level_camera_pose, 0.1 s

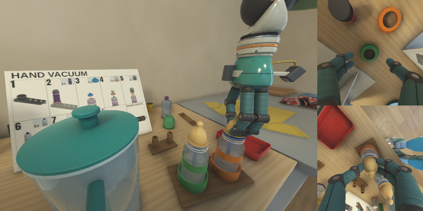R 181 132 219, 0 100 -5, -19 -5 -98, 25, tips 0 -21 145, 12 21 146, -12 21 146. L -424 218 112, -2 100 -2, 41 3 91, 75, tips 0 47 145, 12 -46 147, -12 -46 147. Base. Head -5 21. Camera 1062, 0 35 94, 100 0 0
R545533305500600495481495402025t500500500i500500500m500500500 L394555278498600498541503591075t500500500i500500500m500500500 B500500500 E500500

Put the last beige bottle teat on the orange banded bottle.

R546534305500600496481496402010t500505499i500496499m500494498 L394554278498600498541503591076t500501500
